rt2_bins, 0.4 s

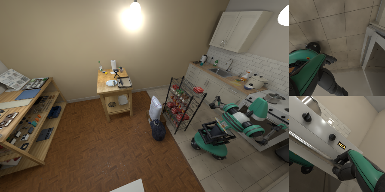R 879 -54 750, 77 21 -60, 58 15 80, 0, tips 19 43 122, 28 56 126, 5 49 123, -10 42 56, -22 42 51. L 433 520 610, 63 -76 -14, 28 5 96, 96, tips 15 12 123, 21 -104 125, 4 -106 125, -12 -107 121, -28 -104 102. Base. Camera -1372 -790 1978, 8 77 -63, 100 -6 5

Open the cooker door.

0 79 114 114 131 116 127 255 128 128 128 128 128 128 128 128 128 128 128 128 128 128 128 128 128 128 128 128 128 0 128 128 128 128 128 128 128 128 128 128 128 128 128 128 128 128 128 128
